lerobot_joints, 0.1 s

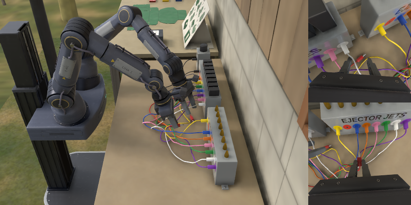R joints -5 25 -15 102 -19 32 3, 529 -285 920, 34 0 -94, 0 -100 0, 12. L joints -26 63 5 71 -35 34 18, 607 -107 860, 37 -23 -90, -54 -84 0, 47. Torso joints 481. Base. Camera 509 -1261 1741, -5 81 -59, 100 3 -4
{"right_j1.pos": -5.2, "right_j2.pos": 25.4, "right_j3.pos": -15.0, "right_j4.pos": 101.6, "right_j5.pos": -18.8, "right_j6.pos": 32.0, "right_j7.pos": 3.3, "right_grip.pos": 11, "left_j1.pos": -25.8, "left_j2.pos": 62.7, "left_j3.pos": 4.7, "left_j4.pos": 70.8, "left_j5.pos": -34.5, "left_j6.pos": 34.1, "left_j7.pos": 17.7, "left_grip.pos": 42, "t1.pos": 480.5, "forward.pos": 0.0, "left.pos": 0.0, "turn_left.pos": 0.0}

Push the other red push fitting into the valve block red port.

{"right_j1.pos": -5.2, "right_j2.pos": 25.4, "right_j3.pos": -15.0, "right_j4.pos": 101.6, "right_j5.pos": -18.8, "right_j6.pos": 32.1, "right_j7.pos": 3.3, "right_grip.pos": 0, "left_j1.pos": -25.8, "left_j2.pos": 62.2, "left_j3.pos": 4.9, "left_j4.pos": 70.7, "left_j5.pos": -34.3, "left_j6.pos": 34.8, "left_j7.pos": 17.4, "left_grip.pos": 42, "t1.pos": 480.6, "forward.pos": -0.1, "left.pos": -0.1, "turn_left.pos": 0.0}
